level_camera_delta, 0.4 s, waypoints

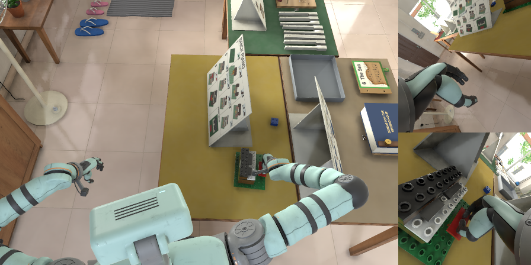R 265 1203 551, -10 99 -5, 11 6 99, 0, tips 15 30 90, 15 48 92, 6 37 63. L -369 1056 459, 0 100 0, -40 0 -92, 39, tips 12 -13 104, 18 -65 105, 3 -65 105. Base. Camera 2014, 0 86 52, 100 0 0

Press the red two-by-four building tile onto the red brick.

R500473500500500500507t500495500i499505500m500500500 L500500499500500500501t500500500i500499500m500499500 B500500500
